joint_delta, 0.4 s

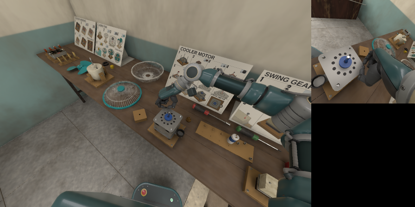R joints 87 33 -90 95 114 -63 -39, 477 33 117, -13 -4 -99, -10 99 -2, 6, tips 18 32 107, 18 62 108, 6 43 74, -10 40 66, -21 39 59. Torso joints 641. Base. Camera 130 13 559, 63 13 -76, 20 -98 0

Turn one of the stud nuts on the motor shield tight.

R509512488528470530571494t499505500i501492500m500500500r500500500l500500500 B500500500
